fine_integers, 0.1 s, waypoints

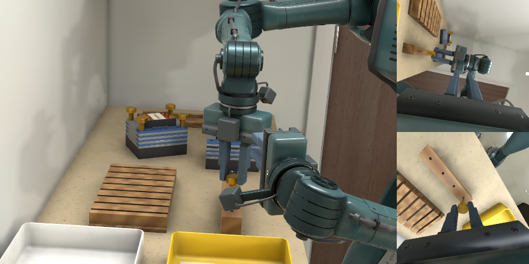R 415 59 110, 0 0 -100, -81 58 0, 24. L 410 212 219, 9 -100 1, 1 1 100, 17. Base. Camera 646 1118 553, -15 -94 -32, -99 14 5
41469,5940,11005,-14312,27966,15,2363,41039,21207,21930,15627,831,651,1693,0,0,0

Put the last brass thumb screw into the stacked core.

41462,5556,14659,-14321,28006,-13,1359,41042,21176,21929,15675,811,714,1693,-47,-27,-1
